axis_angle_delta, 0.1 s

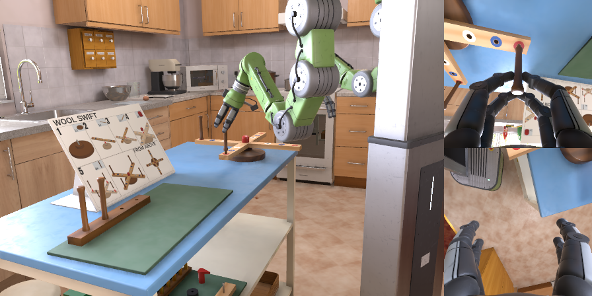R 454 -264 978, 1 3 -100, 97 23 2, 126, tips 18 -74 147, 18 74 147, -18 74 147, -18 -74 147. L 503 210 974, 37 30 -88, -65 76 -1, 8, tips 18 12 146, 18 -13 146, -18 -7 146, -18 3 146. Base. Camera -626 1009 1209, 80 -56 -22, -58 -81 -3

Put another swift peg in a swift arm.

right position: 0.0 0.0 0.0; rotation: -1.00 0.01 0.04 0.1
left position: 0.0 0.0 -0.5; gripper: 0.0; thumb: 0.0 -1.2 -0.5; index: 0.0 1.9 -0.8; middle: 0.0 1.8 -0.9; ring: 0.0 -1.8 -1.0
base: 0.0 0.0 0.0
